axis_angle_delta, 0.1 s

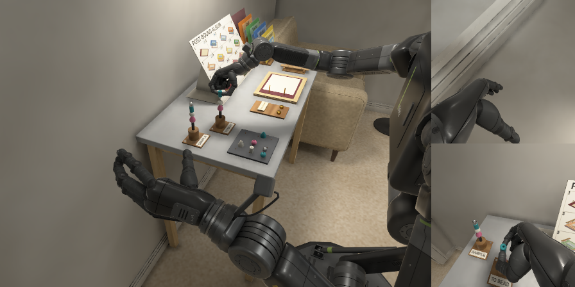R 603 -172 141, 2 57 -82, 100 -4 0, 3, tips 17 33 106, 19 58 108, 6 44 66, -10 41 60, -21 41 53. L 475 362 336, 76 -65 5, -60 -73 -32, 96, tips 15 12 123, 21 -106 124, 4 -106 125, -13 -107 122, -28 -104 102. Base. Camera 221 640 662, 34 -69 -64, -90 -43 -2

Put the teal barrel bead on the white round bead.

right position: 0.0 -0.1 -1.0; rotation: 0.37 0.71 0.60 0.1; gripper: 0.0; thumb: 0.0 0.1 -0.1; index: 0.1 -0.4 -0.2; middle: 0.0 0.0 0.0; ring: 0.0 0.0 0.0; little: 0.0 0.0 0.0
left position: 0.0 0.0 0.0
base: 0.0 0.0 0.0
